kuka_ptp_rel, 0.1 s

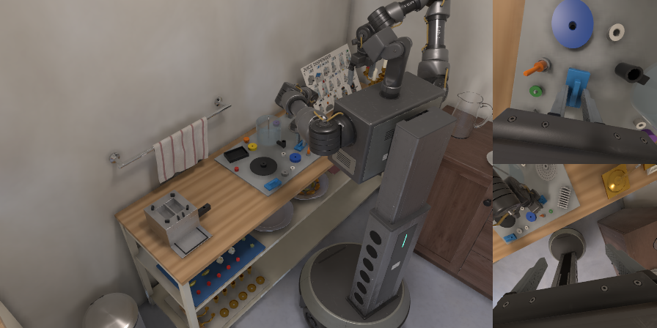R joints 149 28 -122 133 -55 38 -168, 372 -200 1178, 0 0 -100, 0 -100 0, 110. L joints 82 -14 -124 56 -59 11 97, 541 -30 781, 0 0 -100, 93 38 0, 26. Torso joints 759. Base. Camera -732 1023 2094, 65 -37 -66, -52 -85 -4

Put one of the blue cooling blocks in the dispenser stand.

L: PTP_REL {A1 0.01, A2 0.01, A3 0.01, A4 0.05, A5 0.00, A6 -0.03, A7 0.03}
L: GRIP(20.6)
